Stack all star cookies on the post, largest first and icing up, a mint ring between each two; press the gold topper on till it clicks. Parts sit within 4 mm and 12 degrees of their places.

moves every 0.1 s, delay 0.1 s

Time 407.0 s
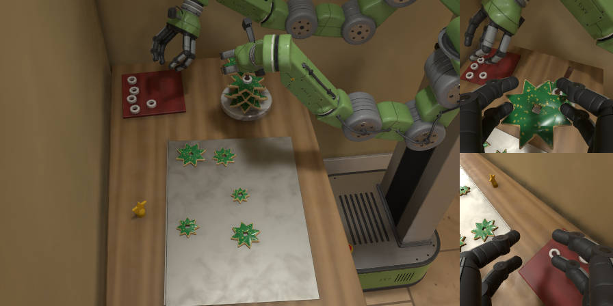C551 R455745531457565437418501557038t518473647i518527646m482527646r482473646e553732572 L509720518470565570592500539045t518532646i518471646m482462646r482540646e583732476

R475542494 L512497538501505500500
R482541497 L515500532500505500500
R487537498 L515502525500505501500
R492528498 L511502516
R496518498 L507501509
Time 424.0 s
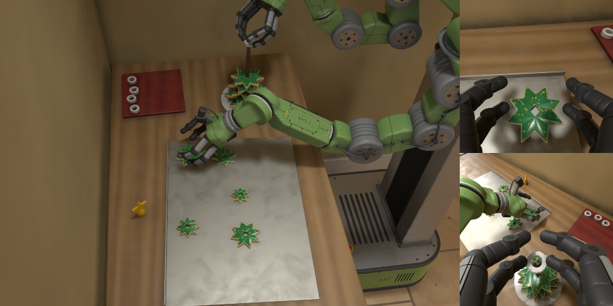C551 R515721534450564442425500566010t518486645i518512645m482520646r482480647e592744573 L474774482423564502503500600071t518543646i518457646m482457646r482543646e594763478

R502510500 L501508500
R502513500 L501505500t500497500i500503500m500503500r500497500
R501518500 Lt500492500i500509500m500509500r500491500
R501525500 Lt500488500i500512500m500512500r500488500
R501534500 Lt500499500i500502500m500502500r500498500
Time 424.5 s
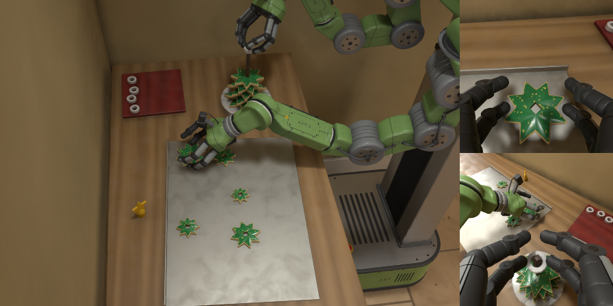C551 R515729534449564442425500566010t518486645i518512645m482520646r482480647e595751573 L474777482423564502503500600060t518538647i518462647m482462646r482539646e595764478

R500539500 L501502500t500497499i500505499m500506499r500494499
R501537500 Li500504499m500506499r500494499
R501531500 L501501500t500495499i500506499m500508499r500492499
R501521500 L501498500t500497500i500504500
R501512500 L501494500
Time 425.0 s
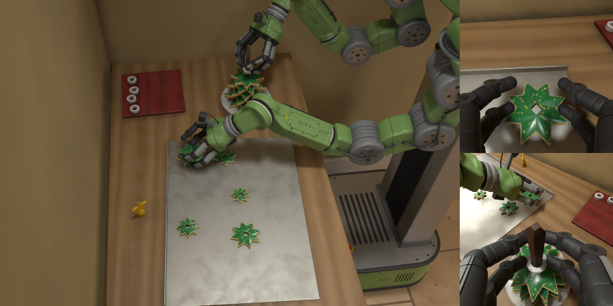C551 R515748534450564442425500566010t518486645i518512645m482520646r482480647e603761573 L474777482423564502503500600046t518532646i518470646m482464646r482537646e595764478

R501504500t500497501i500504501m500496499r500504499 L501486500500501500500
Rt500491502i500510502m500502500r500498500 L502479501500502500500i500499500m500506499
Rt500488502i500513502m500506500r500494500 L504473503500505500500i500501500m500507499
Rt500490501i500511501m500507500r500493500 L506470506500507500500
R501496500 L508469510500508500500i500501500
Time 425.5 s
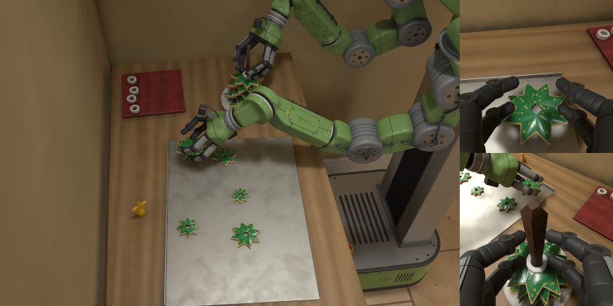C551 R515750534450564442425500566026t518478647i518521646m482522647r482478647e604762573 L475769482424564505507500600044t518531646i518471646m482464646r482536646e593761477

R501492500m500502500r500498500 L510471512500508500500
R501488500 L511472514501508500500
R502486501 L512473515501509500500
R508489508 L513474516500509500500
R515492516 L513474517500508500500
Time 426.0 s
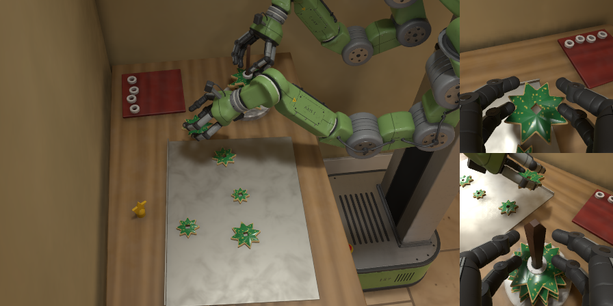C551 R516745535450564442425500566038t518473647i518527647m482527647r482473647e603759574 L481752490425564519524500597043t518531646i518472646m482464646r482536646e591755477

R522492526500501500500 L514474517500508500500
R523490533500502500500 L514474517500509500500e493490502
R505492533500503500500 L514475517500509499500
R480495528501504500500 L513476517500508499500
R461499518501505500500 L512476517500508500500
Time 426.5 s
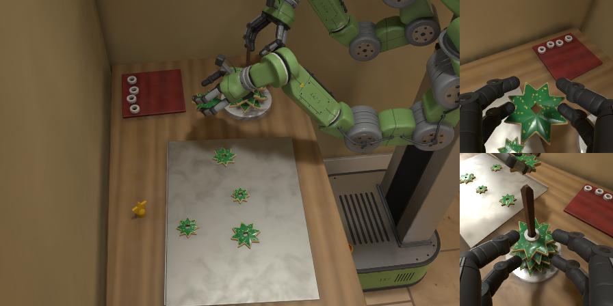C551 R523741548448564444427500568038t518473647i518527647m482527647r482473647e609757576 L488739499429564529538500593043t518531646i518472646m482464646r482536646e590750478

R452502507500506500500t500501500i500499500m500499500r500502500 L513477518500509500500
R450503501500506500500r500501500 L514477519501509500500
R450502498500506501500 L516477519501508500500
R450502496500507501500 L517478519500508500500
R450503496500507501500 L517479520500509500500
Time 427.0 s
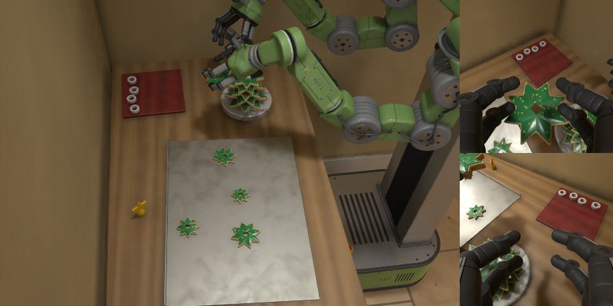C551 R497742553443565449433500574037t518474647i518526647m482526647r482474647e591753578 L495727510434564540552500586043t518531646i518472646m482464646r482536646e588743480

R449504496500506501500 L516481521500509499500
R449504496500506501500 L517483521500508500500
R449504496501506502500 L519487523500508500500
R450505496501507502500e483493497 L520492525501509500500e501498507
R450506497500507501500 L520498525501509500500e502502507
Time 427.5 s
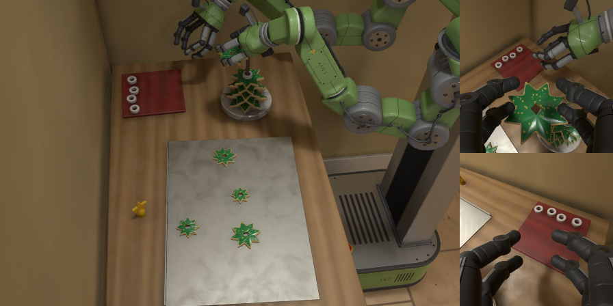C551 R466745552438565456442500582036t518474647i518526647m482526647r482474647e569745576 L505717524442564550566500575043t518531646i518472646m482464646r482536646e589738484

R450507498500506501500e481488497 L520502524500509500500e504503507
R451510500500506501500 L517505521500508499500
R452516503501506501500 L514504517500507499500
R457522505501506501500 L510502511500505500500
R463530506500506501500 L507502507
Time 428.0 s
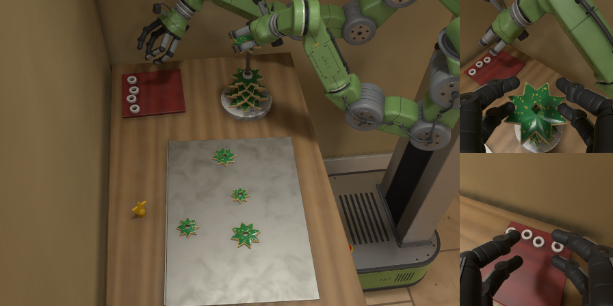C551 R439753553434565463451500587036t518474647i518526647m482526647r482474647e553734575 L514719535450564558576500565043t518531646i518472646m482464646r482536646e592739487

R471532506500506502500
R479529505501506502500
R486522502501505501500
R492514500500504501500
R497507499
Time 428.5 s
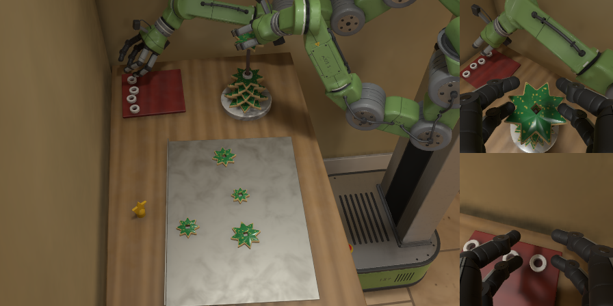C551 R425767556430565469460500592036t518474647i518526647m482526647r482474647e547731575 L515719537451564559577500564043t518531646i518472646m482464646r482536646e592740488

hold
hold
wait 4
R502499500 L502499499
hold
hold
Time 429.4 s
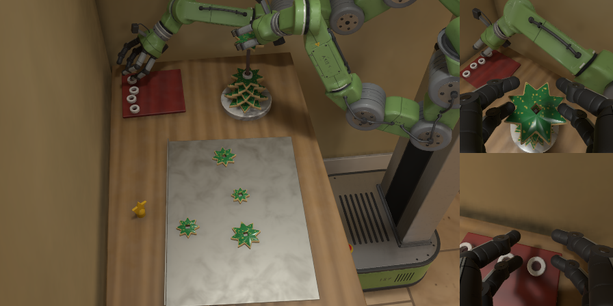C551 R425769556429564470461500592036t518474647i518526647m482526647r482474647e546731575 L515719537451564559577500564043t518531646i518472646m482464646r482536646e592740488

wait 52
R502506499 L501503499
R502513498 L500506500
R502514499 L500508500
R502511500 L501509499500501500500
R502508500 L502510499
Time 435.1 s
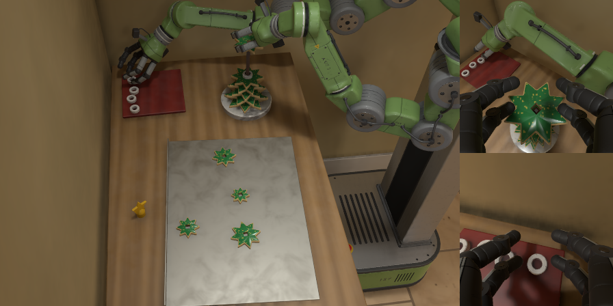C551 R425774556429564470461500592036t518474647i518526647m482526647r482474647e547733574 L515722537451564559577500564043t518531646i518472646m482464646r482536646e593742487

R502504499t500503500i500497500m500497500r500503500 L502512500
Rt500509500i500492500m500492500r500509500 L501517500
Rt500502499i500498499m500498499r500503499 L501522499
Rt500505498i500492498m500492498r500509497 L501530499
Rt500505498i500493498m500492498r500508497 L501535500
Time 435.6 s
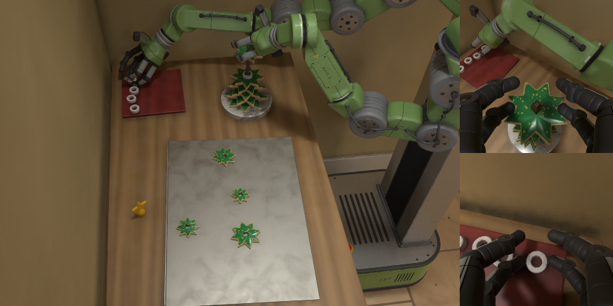C551 R425776556429564470461500592026t518480647i518521646m482522647r482478647e547734574 L515731537451564559577500564043t518531646i518472646m482464646r482536646e596747486

R501496500 L501534500
R502492500t500502500r500507499 L501527500
R502485499 L501518499
R504479499m500495498r500506499 L502510499
R509473498m500494498 L502504499t500503500i500496500m500504500r500496500
